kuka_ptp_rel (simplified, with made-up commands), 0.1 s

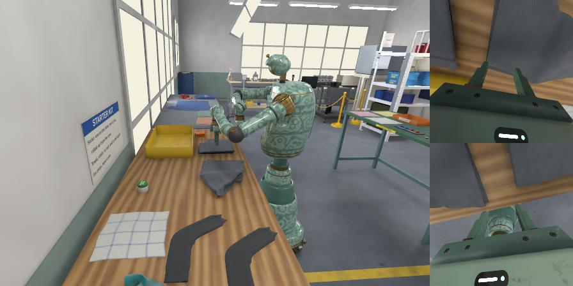R joints 87 18 -99 121 108 -99 122, 310 -19 967, -1 4 -100, 22 -98 -4, 59. L joints 61 27 -61 102 116 -140 -48, 445 131 964, -2 4 -100, -26 96 5, 56. Torso joints 376. Base. Camera 212 1569 1518, 16 -92 -36, -98 -18 2

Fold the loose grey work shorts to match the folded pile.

R: PTP_REL {A1 -2.17, A2 -1.89, A3 -0.06, A4 -2.22, A5 -1.86, A6 0.33, A7 -0.45}
R: GRIP(56.7)
L: PTP_REL {A1 -1.22, A2 -2.20, A3 0.93, A4 -3.41, A5 -3.44, A6 0.59, A7 -2.95}
